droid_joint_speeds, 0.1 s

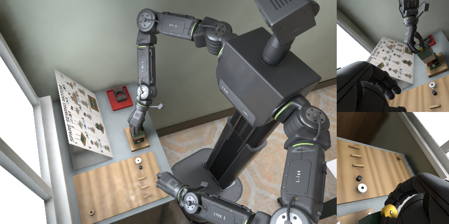R joints 68 66 -122 113 3 -26 76, 396 -245 151, 0 0 -100, 87 49 0, 15, tips 13 26 104, 20 53 105, 7 55 105, -8 34 51, -17 33 46. L joints 92 42 -133 107 27 6 46, 444 63 256, 7 -28 -96, -24 93 -29, 19, tips 13 -23 105, 20 -55 106, 6 -55 105, -8 -34 55, -18 -33 50. Torso joints 941. Base. Camera 661 303 1220, -34 -44 -83, -85 52 8

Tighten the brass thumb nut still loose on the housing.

[-0.44, -0.31, 0.39, 0.20, 0.01, -1.57, 1.30, 1.00, -0.005, -0.040, 0.020, 0.005, 0.027, 0.010, 0.003, 0.014, 0.012, 0.000, 0.000, 0.000, 0.001, 0.000, -0.011, 0.00, -0.02, 0.00, -0.02, 0.01, 0.00, 0.01, 0.75, 0.000, 0.000, 0.000, 0.000, 0.000, 0.000, 0.000, 0.000, 0.000, 0.000, 0.000, 0.000, 0.000, 0.000, 0.000, 0.000, 0.000, 0.000, 0.00]
